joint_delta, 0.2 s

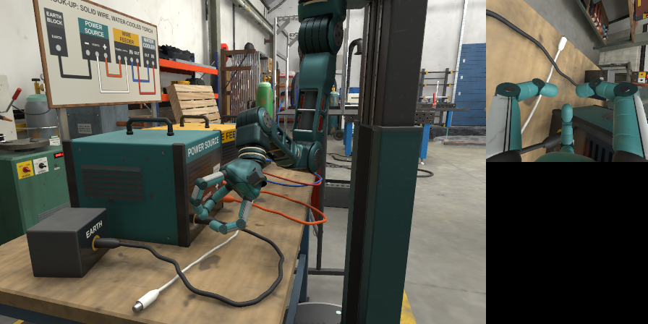R joints -52 6 117 19 -92 63, 375 368 99, 68 39 -62, 73 -45 52, 32, tips 0 -24 136, 21 12 136, -22 12 137. Torso joints 666. Base. Camera 272 939 344, 3 -98 -22, -100 -3 -1

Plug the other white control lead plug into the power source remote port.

R497594377510483462501t500500500i500500500m500500500 B500500500
